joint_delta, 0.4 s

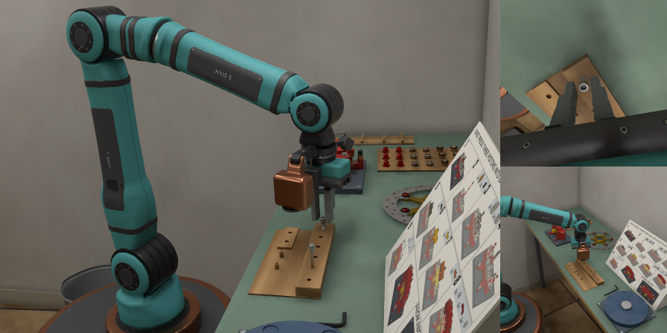R joints 22 -6 117 0 68 95, 537 -191 52, 0 0 -100, 89 -46 0, 20. Camera 550 -1178 505, -15 94 -32, 99 12 -9

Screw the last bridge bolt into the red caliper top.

R500500499500502500480
